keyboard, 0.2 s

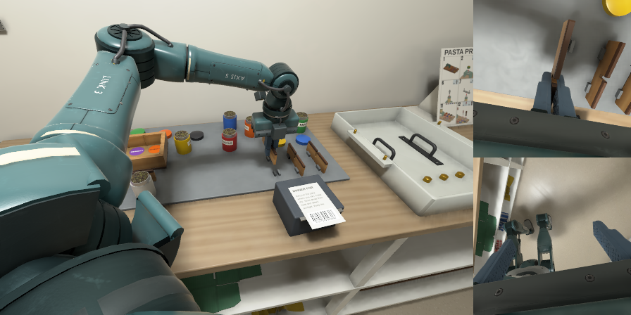R 453 53 -24, 0 100 0, 71 0 -70, 110. L 96 371 491, -1 99 10, 98 -1 18, 5. Base. Head 45 39. Camera 453, 0 63 78, 100 0 0

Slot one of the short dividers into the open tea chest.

L> a40 r20 w1 x5
